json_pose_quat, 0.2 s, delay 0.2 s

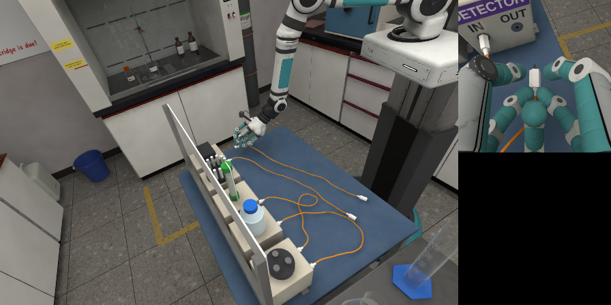R 689 -137 65, 77 5 -63, -53 -51 -68, 24, tips 0 -28 146, 27 -9 147, 5 10 148, 12 -17 93, -9 -1 147. Base. Camera 799 718 775, -4 -75 -66, -96 20 -18
{"arm": {"position": [0.689, -0.137, 0.065], "rotation": [0.231, -0.790, 0.438, -0.362], "gripper": 0.024, "thumb": [0.000, -0.028, 0.146], "index": [0.027, -0.009, 0.147], "middle": [0.005, 0.010, 0.148], "ring": [0.012, -0.017, 0.093], "little": [-0.009, -0.001, 0.147]}, "base": [0.000, 0.000, 0.000]}

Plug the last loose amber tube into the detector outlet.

{"arm": {"position": [0.733, -0.129, 0.062], "rotation": [0.249, -0.833, 0.325, -0.372], "gripper": 0.021, "middle": [0.000, 0.006, 0.145], "little": [-0.003, 0.002, 0.143]}}
